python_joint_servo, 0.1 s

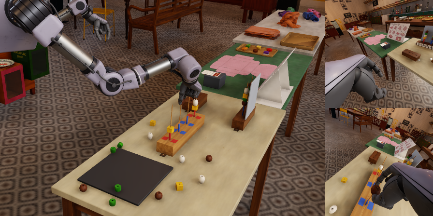R joints 39 6 68 32 -82 -23, 644 -228 205, -16 20 -97, 88 46 -5, 12, tips 15 28 124, 22 64 125, 5 45 63, -12 43 56, -28 40 51. L joints 18 40 108 46 -82 35, 549 400 333, 4 -37 -93, -97 -23 6, 18, tips 15 -24 124, 22 -69 126, 5 -44 74, -11 -40 66, -27 -38 59. Torso joints 590. Base. Camera -239 -1398 857, 50 75 -43, 85 -53 6
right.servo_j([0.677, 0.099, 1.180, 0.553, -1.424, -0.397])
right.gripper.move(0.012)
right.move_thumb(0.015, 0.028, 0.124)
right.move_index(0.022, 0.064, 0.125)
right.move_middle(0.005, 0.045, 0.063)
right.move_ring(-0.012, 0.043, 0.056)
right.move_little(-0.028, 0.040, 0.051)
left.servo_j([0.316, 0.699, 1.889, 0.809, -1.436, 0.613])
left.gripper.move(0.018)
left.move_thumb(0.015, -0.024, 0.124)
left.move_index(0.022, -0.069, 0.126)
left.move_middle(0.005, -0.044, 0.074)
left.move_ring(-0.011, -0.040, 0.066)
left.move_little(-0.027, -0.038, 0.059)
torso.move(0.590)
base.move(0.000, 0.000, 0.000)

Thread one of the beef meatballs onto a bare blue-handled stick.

right.servo_j([0.670, 0.093, 1.043, 0.563, -1.298, -0.473])
right.gripper.move(0.000)
right.move_thumb(0.017, 0.036, 0.122)
right.move_index(0.021, 0.057, 0.123)
right.move_little(-0.027, 0.040, 0.051)
left.move_thumb(0.015, -0.023, 0.124)
